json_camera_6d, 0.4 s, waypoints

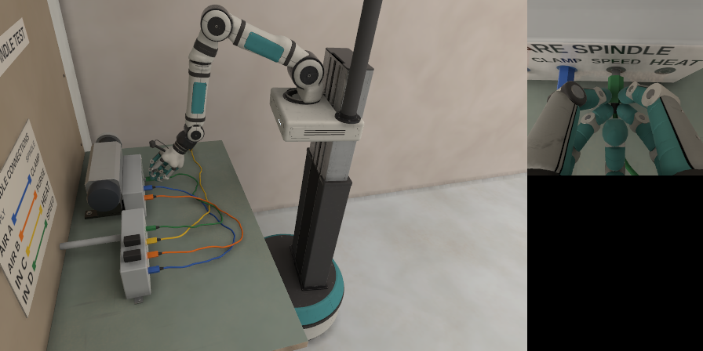R -435 5 1439, -65 72 25, 37 2 93, 18, tips 0 -21 147, 19 -6 147, 7 6 145, 12 -17 93, -8 -5 144. Base. Camera 904, 7 -83 -56
{"arm": {"position": [-0.435, 0.005, 1.439], "rotation": [-0.659, -0.698, 0.281, 0.373, 0.022, 0.928], "gripper": 0.018, "thumb": [0.000, -0.021, 0.147], "index": [0.019, -0.006, 0.147], "middle": [0.007, 0.006, 0.145], "ring": [0.012, -0.017, 0.093], "little": [-0.008, -0.005, 0.144]}, "base": [0.000, 0.000, 0.000]}

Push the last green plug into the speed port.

{"arm": {"position": [-0.448, 0.003, 1.433], "rotation": [-0.637, -0.717, 0.283, 0.357, 0.051, 0.933], "gripper": 0.003, "thumb": [0.000, -0.021, 0.147], "index": [0.019, -0.006, 0.147], "middle": [-0.003, -0.003, 0.136], "ring": [0.012, -0.017, 0.094], "little": [0.003, 0.002, 0.136]}, "base": [0.000, 0.000, 0.000]}
